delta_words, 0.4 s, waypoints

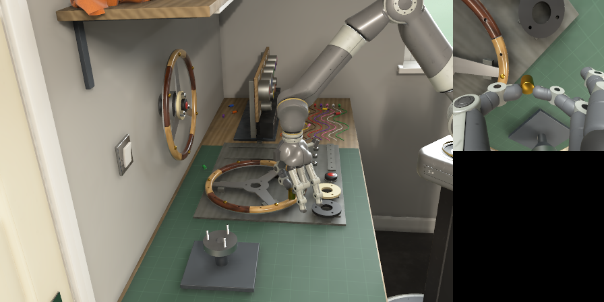R 163 756 1284, 0 100 0, 48 0 -88, 16, tips 0 -22 158, 30 95 176, 0 17 161, -30 95 176. Base. Camera 879, -2 43 90, 100 6 0

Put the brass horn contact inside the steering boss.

R left 59 up 63 near 54 cw 10 close 14t500508496i500500500m500487494r500500500
